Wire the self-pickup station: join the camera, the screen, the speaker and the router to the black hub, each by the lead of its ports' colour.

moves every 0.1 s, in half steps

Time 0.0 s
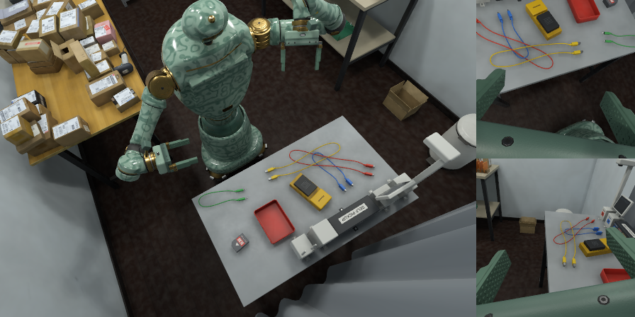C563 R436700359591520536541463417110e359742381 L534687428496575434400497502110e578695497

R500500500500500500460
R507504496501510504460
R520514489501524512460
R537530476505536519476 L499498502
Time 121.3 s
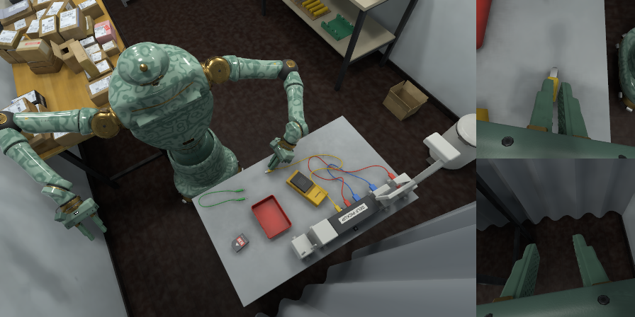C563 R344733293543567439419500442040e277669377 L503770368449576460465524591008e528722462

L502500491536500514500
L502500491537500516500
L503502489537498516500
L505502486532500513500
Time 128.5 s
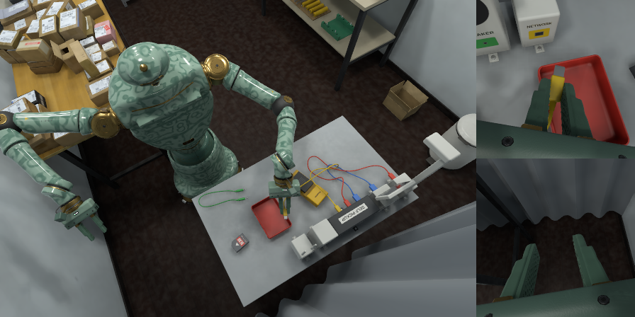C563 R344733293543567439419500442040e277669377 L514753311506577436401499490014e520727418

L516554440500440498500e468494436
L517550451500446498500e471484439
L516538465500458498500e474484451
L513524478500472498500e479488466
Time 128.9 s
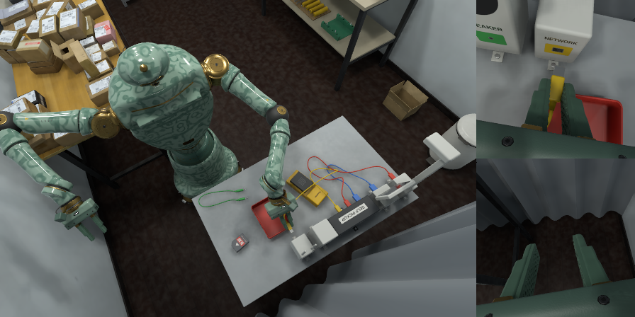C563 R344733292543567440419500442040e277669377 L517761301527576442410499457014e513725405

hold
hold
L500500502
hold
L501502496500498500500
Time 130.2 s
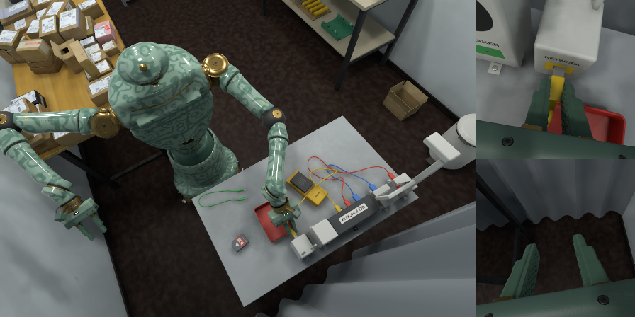C563 R344733293543567439419500442040e277669377 L521763295531577444413499450014e509720398

hold
L500502502504498501500
L498498507509498504500e500480492
L496498507514500507500
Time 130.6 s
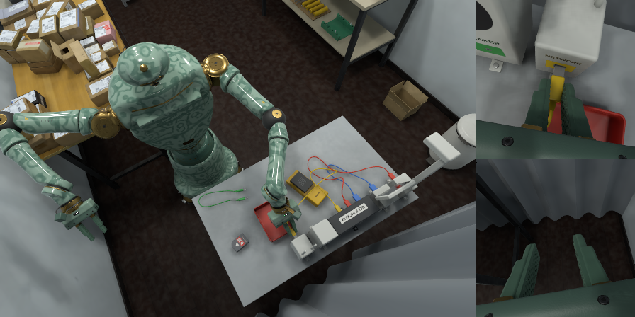C563 R344733292543567440419500442040e277669377 L521763296530580448414500450014e509718397

L497498505515500509500
L500496500
L501498498502500501500
L504498493
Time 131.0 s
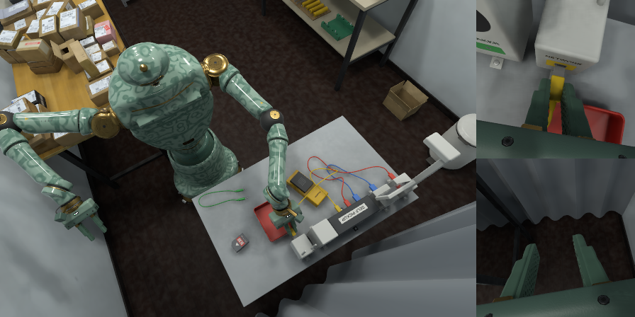C563 R344733292543567440419500442040e277669377 L521763295527584453414500450014e507716394

L506498490
L504498493498500499500
hold
hold
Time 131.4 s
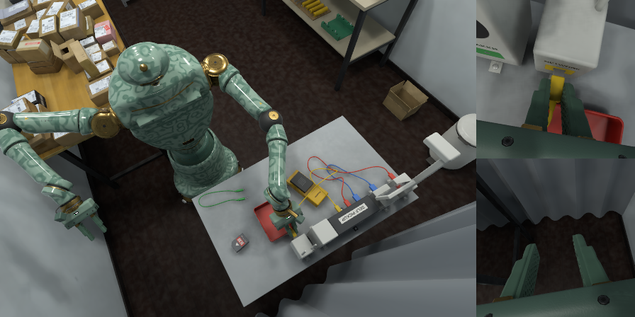C563 R344733293543567440419500442040e277669377 L521763294528583452414500450014e506716393

hold
L503502495495500497500
L504502493491500496500
L507504488490500494500e503500503
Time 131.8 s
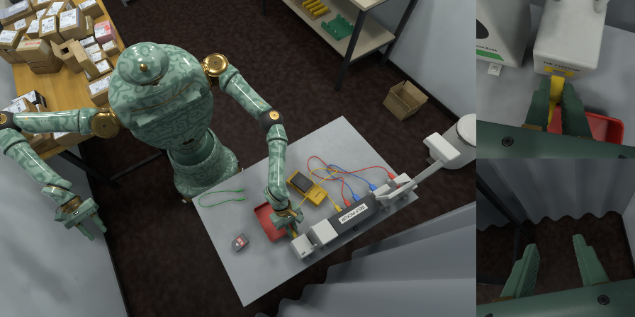C563 R344733293543567440419500442040e277669377 L521763294529581449414499450014e507717394

L511504485492500494500e497496497
L514504480493500496500e492498492
L515504478e487498489
L514502480495500497500e489498490
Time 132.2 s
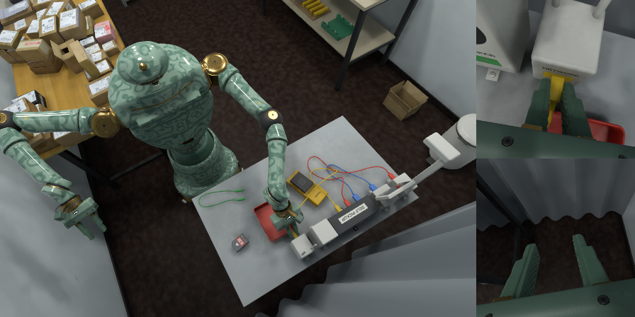C563 R344732293544566439419500442040e277669377 L522764292530579447413500450014e506716394

L512502483495500497500e492500494
L508502490
L503502497
L502502500
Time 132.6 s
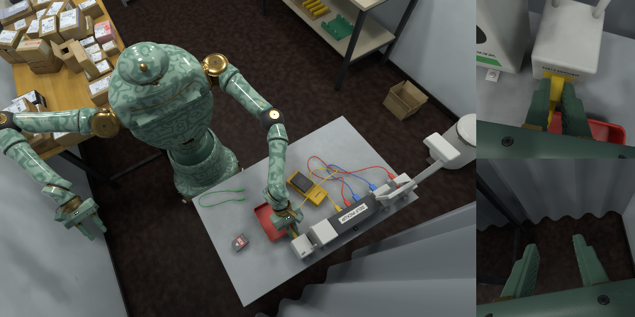C563 R344733293543567439419500442040e277669377 L522764292531578446414500450014e507716395

hold
hold
L498500500
L497500503
L497500505
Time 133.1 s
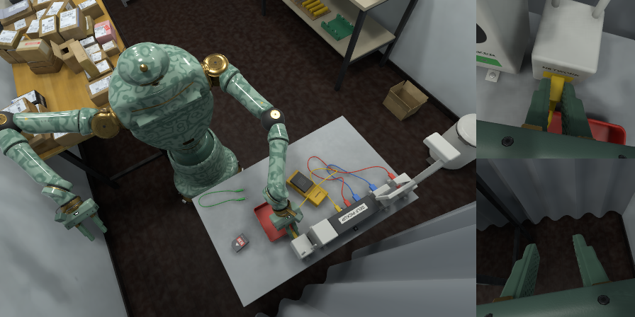C563 R345733292543567440419500442040e277669377 L522764292532578445413500450014e508716395

hold
hold
L499498502500500500500
hold
hold
hold
L500498502
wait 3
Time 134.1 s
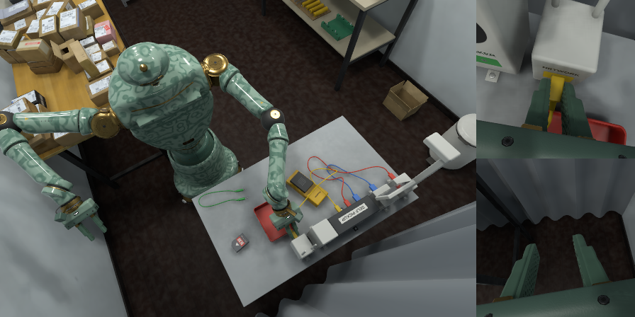C563 R344733292543567440419500442040e277669377 L522764293532577445413500450014e508716395

L500498502500500500526
hold
hold
hold
L495496503
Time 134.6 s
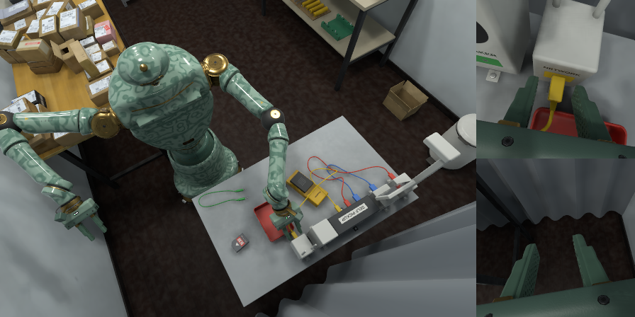C563 R344733293543567440419500442040e277669377 L522764293532577445413500450040e508716396

L481480517502498501500
L465466533507492504500
L443466545517480512500e508456500
L426474553526470521500e493444481
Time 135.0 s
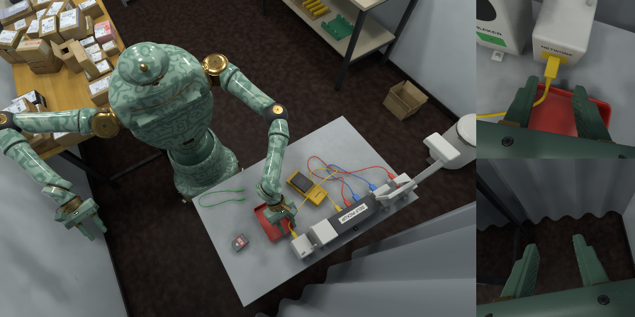C563 R345733293543567440419500442040e277669377 L517759298532580449416500446040e511710397

L413482556528462524500
L409488557529458526500
L406492554523456525500
L406496552517454519500
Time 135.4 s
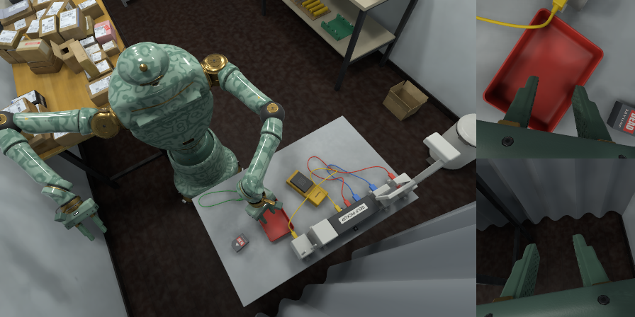C563 R344733292543567440419500442040e277669377 L496756311527594477438499422040e507703392

L405500550511452512500
L409502547503452503500
L410504545498452492500e467484473
L416504543498452482500e450466463
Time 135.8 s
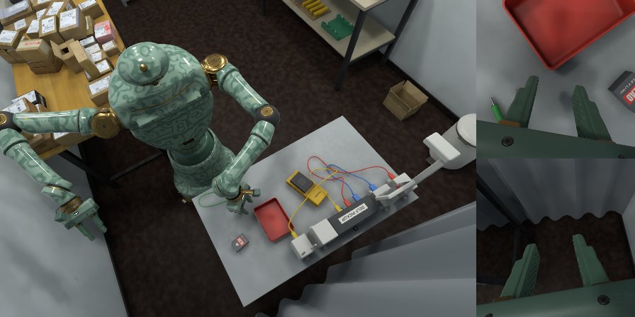C563 R345733293543567440419500442040e277669377 L477756322531595490470499405040e501701387

L423504539497454472500e429454453
L437506536498458466500e416462452
L452508530499462463500e409478456
L466506523502466467500e409484465
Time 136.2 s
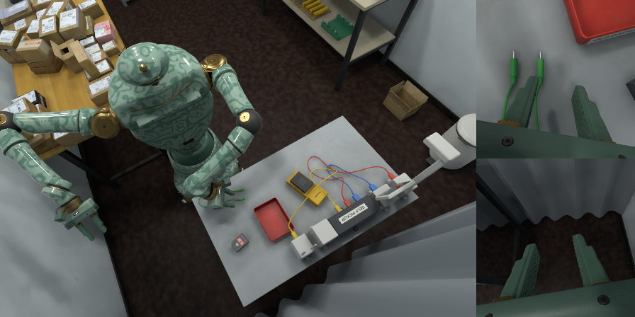C563 R344733292543567440419500442040e277668377 L463758330555584501502499400040e484693378

L478506518504474472500e419488472
L488504511504482481500
L497502505502490489500
hold
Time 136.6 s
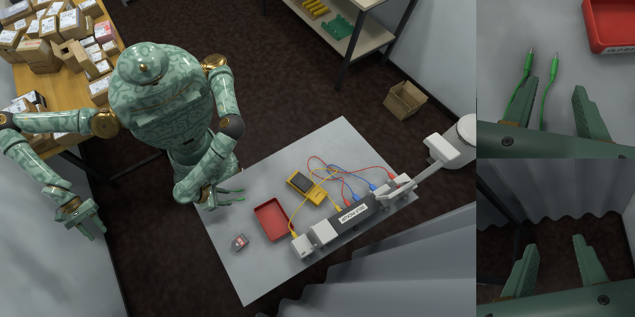C563 R344733292543567440419500442040e277668377 L460759332567574512518499402040e471692374

hold
L504502501500502500483
L524518506500500502500
L544536512
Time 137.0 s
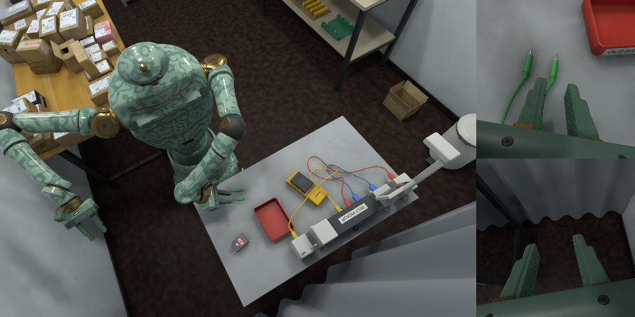C563 R344733292543567440419500442040e277668377 L463761333566574512518499402023e473693374

L550544512500500502500
L546544511500500502500
L529540507
L514532505
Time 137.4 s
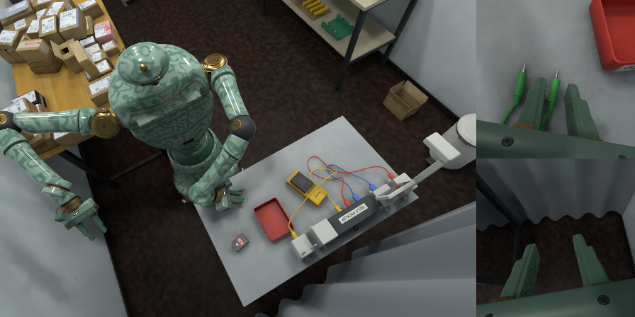C563 R345733293543567440419500442040e277668377 L472770335565575512518500402023e480699376

L505518503
hold
hold
hold
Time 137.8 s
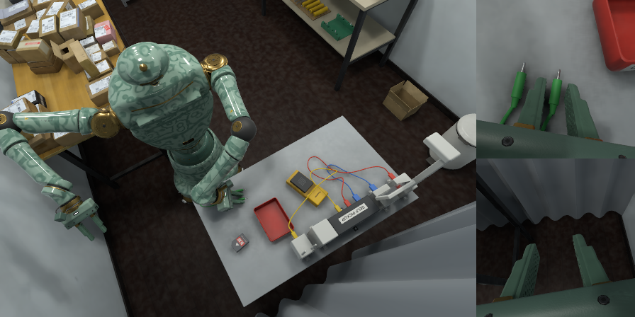C563 R344733293543567440419500442040e277668377 L472772335565575512518500402023e481700376

L498500500502500500487
L496500501
L496502501
L496502501500500502497
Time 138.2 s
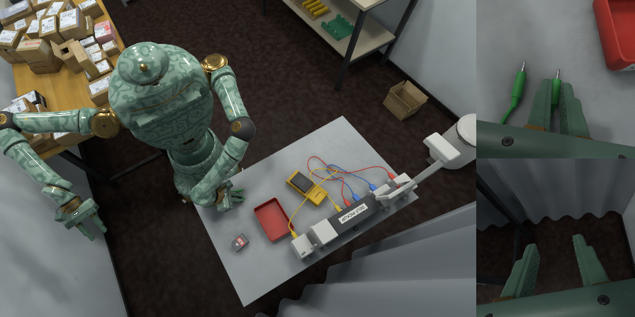C563 R345733293543567440419500442040e277668377 L472772335566574513518500402010e480700376

hold
hold
L498504500
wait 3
L489478490500502502495
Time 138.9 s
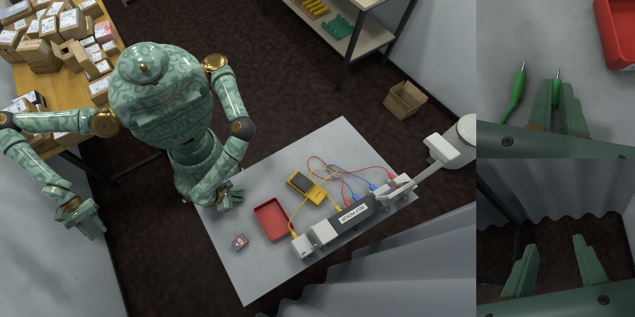C563 R344733293543567440419500442040e277668377 L472772335565575513518501402010e480700376

L481448480
L480422468500502500500
L480410460500506498500
L487408454498512499500
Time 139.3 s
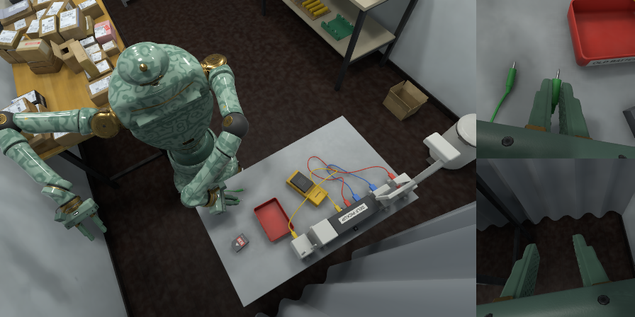C563 R344733292543567439419500442040e277668377 L467755327566575510514501401010e474691374

L498406451498520500500
L517416451500528500500
L534428453500534498500
L550450461500536498500
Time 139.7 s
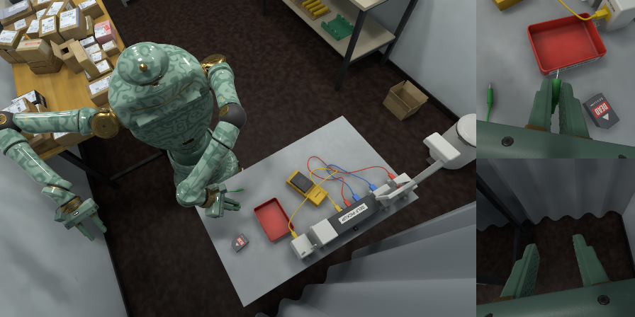C563 R344733292543567440419500442040e277668377 L472738316567574496492501400010e473680376

L563472472498536499500
L574494482498536500500
L581508486498536500500
L587520493500536498500
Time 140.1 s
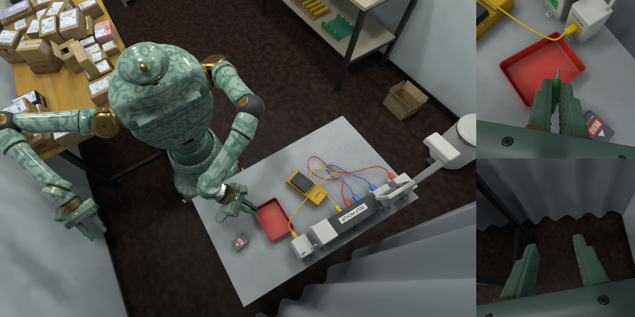C563 R344733293544567440419500442040e277668377 L489737312563574477465500406010e489678383

L590530499500536498500
L591538501498536500500
L592544504498536500500
L592546506498534499500
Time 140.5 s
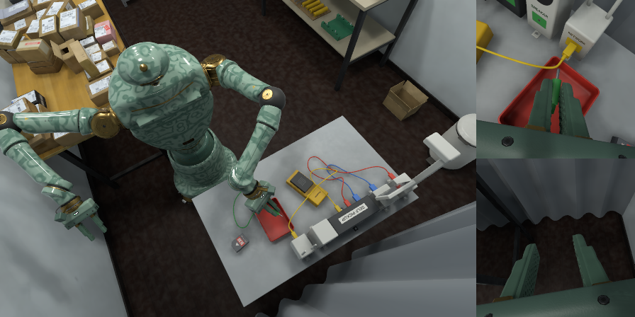C563 R345733293544567440419500442040e277668377 L509746312555574461441500419010e507684394

L588548505498534499500
L585550504500534498500
L585548502498534499500
L578544498498534500500
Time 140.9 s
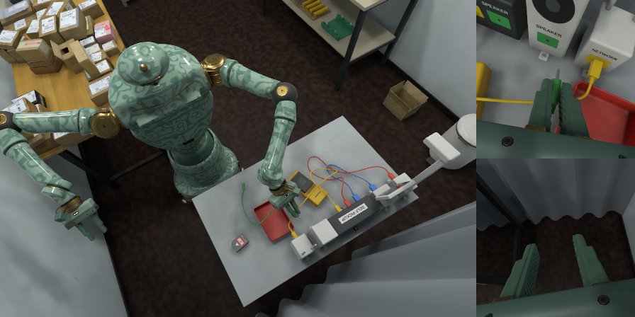C563 R344733293544567440419500442040e277668377 L528757312543573447422500437010e519694407

L563538495498532500500
L543528492498526499500
L524516490498520499500
L510506491
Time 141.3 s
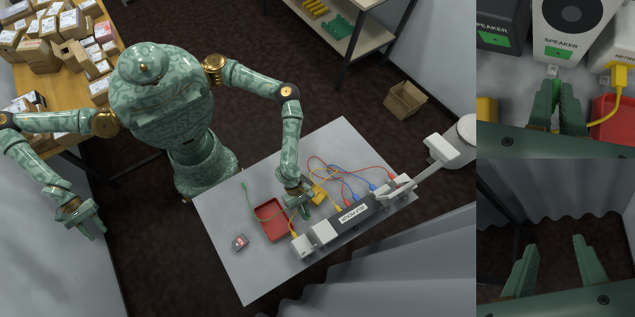C563 R344733292543567440419500442040e277668377 L536763309533573440412500453010e522701412

L503500497500502500500
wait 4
L498498500
hold
hold
hold
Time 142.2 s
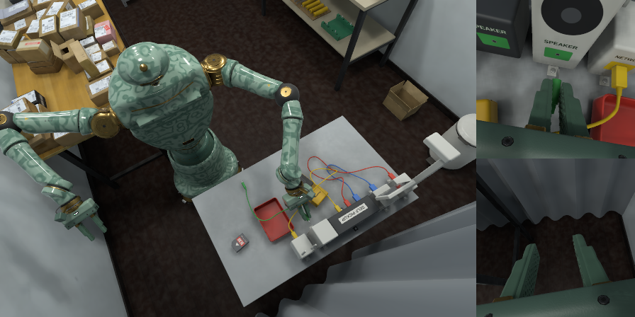C563 R344733293543567440419500442040e277668377 L536763309532573440412500453010e522701411

L506500492500498500500
L513502485500496500500
L513504485
L510502489500498500500
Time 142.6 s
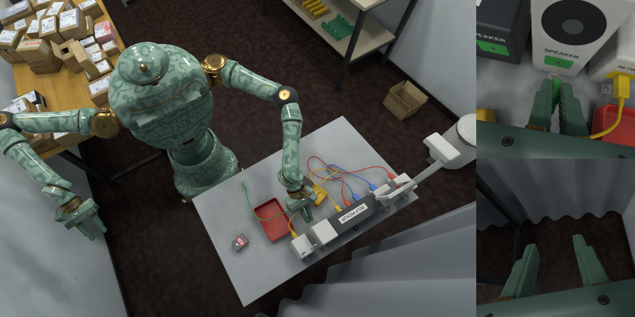C563 R344733292543567440419500442040e277668377 L538763307533573440413500451010e520702408

L508500490
L508500490
L504500493
L501498498
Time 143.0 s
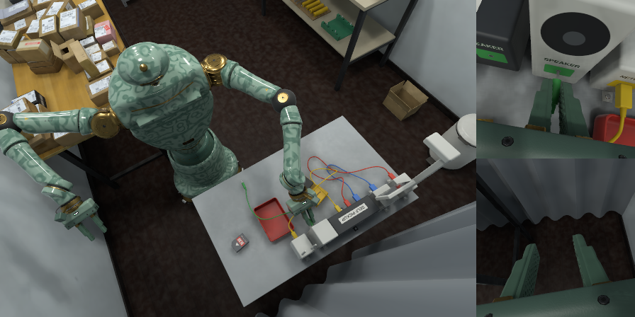C563 R344733292543567440419500442040e277668377 L539764304534573441413500451010e519703406

hold
hold
L506498490498498499500
L512498481
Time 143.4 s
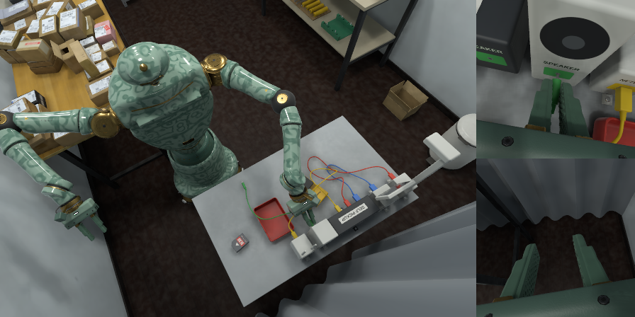C563 R344733293543567440419500442040e277668377 L540764303534573441413500450010e518703406

L515498476
L517498475
L514498480497500497500
L512498483
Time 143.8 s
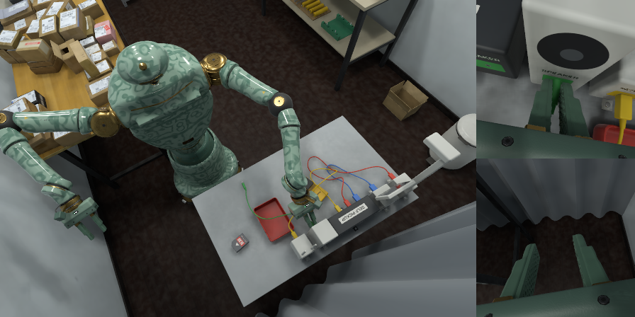C563 R344733293544567439419500442040e277668377 L541764302534574442413501450010e516704403

L508498492
L504498499
L502498500
hold
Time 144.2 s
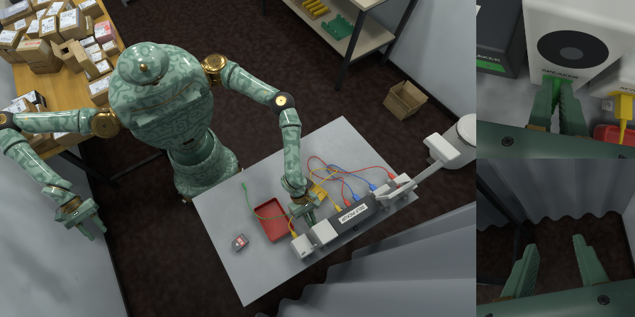C563 R344733293543567439419500442040e277668377 L541764302534573441413501450010e517704404

hold
L498498500
L497500505
hold
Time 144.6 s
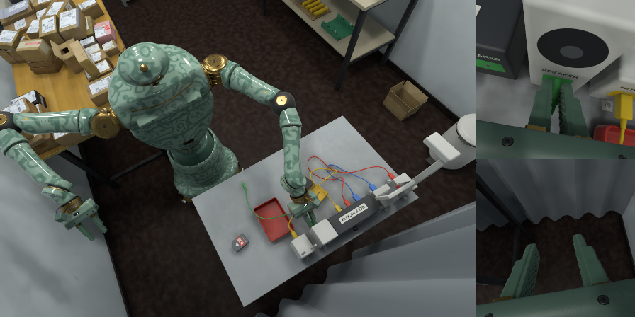C563 R345733292543567440419500442040e277668377 L541764302535572440413501450010e518704404

hold
L499498502500500500500
hold
hold
hold
L499498502
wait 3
L500498502500500500530
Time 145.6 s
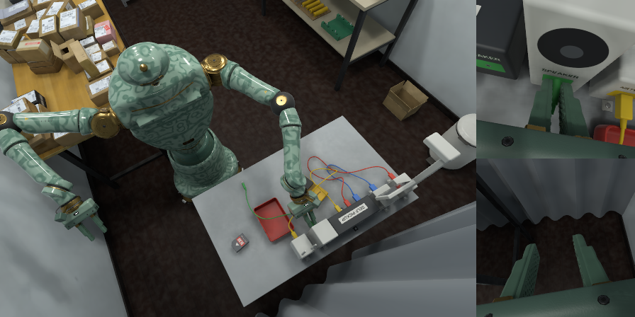C563 R345733292543567440419500442040e277668377 L541764302535572440413501450010e518704404

hold
hold
hold
hold
L488488511500496500500
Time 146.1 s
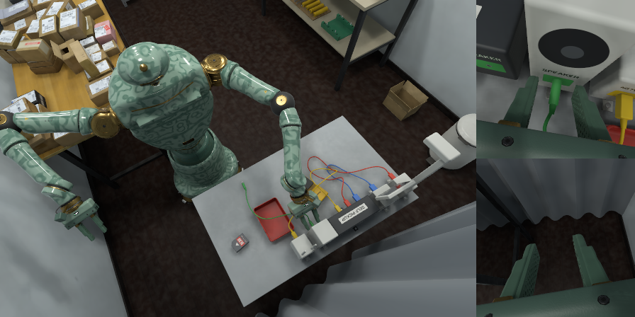C563 R344733292543567440419500442040e277668377 L541764302535572440413501450040e518704404

L472472527500490502500
L460466537500474502500
L456472540502454501500
L455480536503442503500
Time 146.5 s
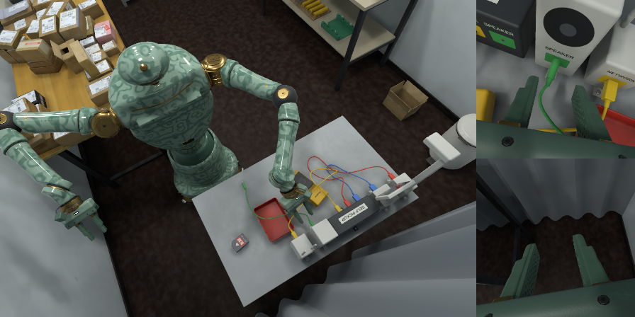C563 R344733293543567439419500442040e277668377 L534758309546572448425500434040e519698406

L455486534503438503500
L455488534503436503500
L452490532503436503500
L452494532502438501500
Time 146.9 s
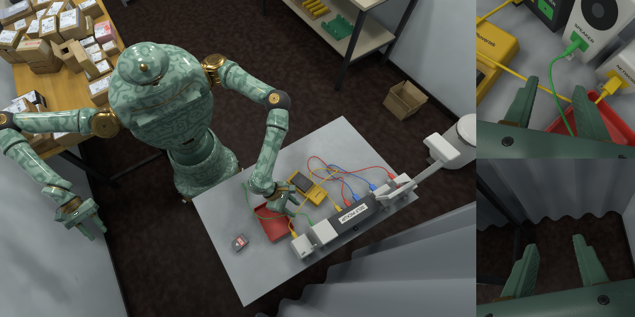C563 R344733293543567440419500442040e277668377 L525755316561574471458499409040e511693396

L452496532502438501500
L452496532501436504500
L450496533501436504500
L450498531501438504500
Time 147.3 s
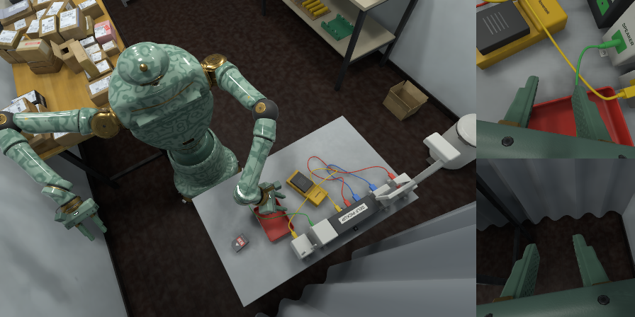C563 R344733292543567440419500442040e277668377 L514755324565576506511499401040e499692386

L452500530501438504500
L452500530500438502500
L451502528500438502500
L449502527500438502500
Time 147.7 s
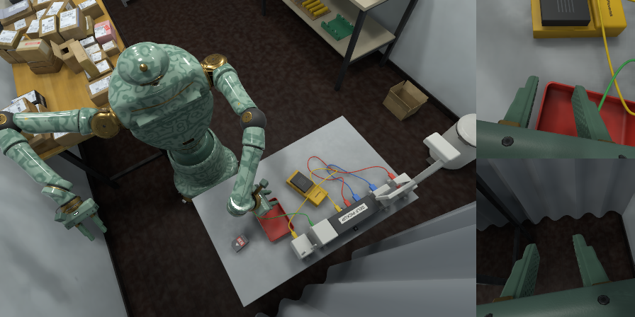C563 R344733292543567440419500442040e277668377 L503755330554577535555499417040e488694380

L450502524499440502500
L452502524499440502500
L452504524499438502500
L454504522499438502500
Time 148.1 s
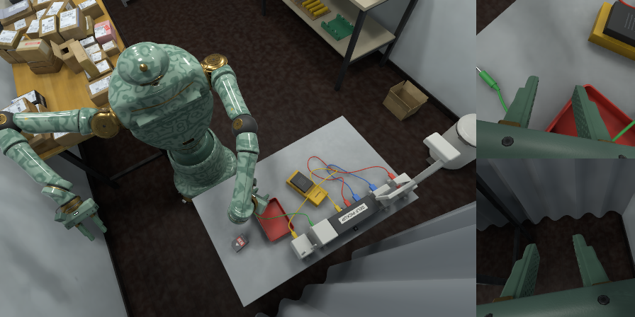C563 R344733292543567440419500442040e277668377 L492756335531579554587499451040e481698376

L453506520499438502500
L455506517499438502500
L458506514498440500500
L460510512498440500500
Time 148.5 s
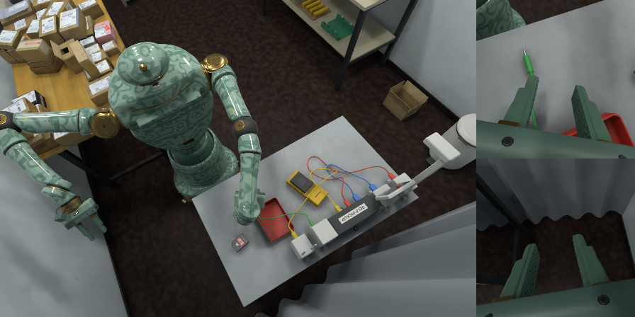C563 R344733292543567440419500442040e277668377 L482757339503580560600500496040e483701377

L465510509498440500500e540514519
L475508506498450500500
L484506504498462500500
L492504502500476502500
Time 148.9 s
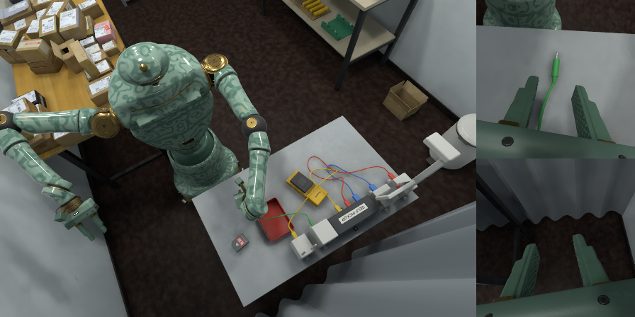C563 R344733293543567440419500442040e277668377 L476759340480581556594500533040e491705381

L498502500500490502500
hold
hold
hold
hold
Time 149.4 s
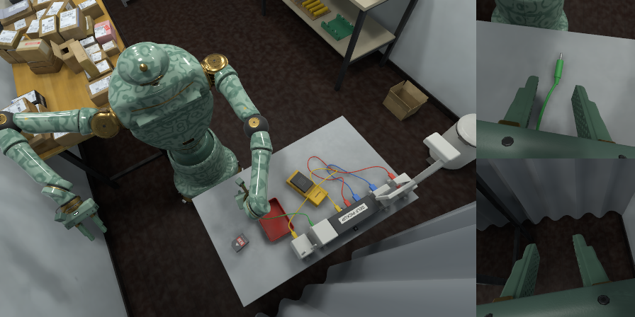C563 R344733292543567440419500442040e277668377 L476759340477580555593501537040e492705381

L493518520500500498483
L487536540
L490544544500498500500
L491544537
